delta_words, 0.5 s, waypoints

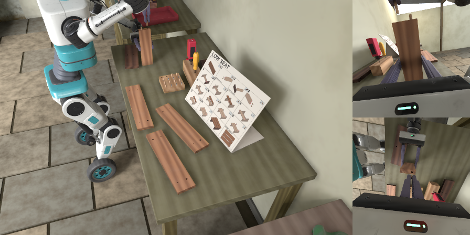R -162 704 1496, 0 100 0, 96 0 29, 6. L -181 881 1502, 30 -1 -95, -95 1 -30, 68. Base. Camera 998, 0 70 71, 100 0 0

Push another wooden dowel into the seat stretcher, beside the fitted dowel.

R left 1 down 20 away 7 tipaway 0 close 6 L down 2 tipaway 0 close 14 B500500500
